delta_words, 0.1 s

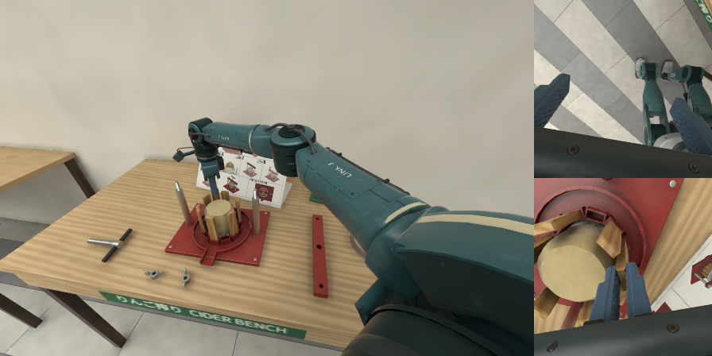R -183 403 530, 0 100 0, -36 0 93, 9. L -459 159 -3, 1 100 0, 89 -1 45, 110. Base. Head -35 34. Camera 550, 0 56 83, 100 0 0

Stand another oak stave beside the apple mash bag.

R down 5 close 9 L right 0 B500500500
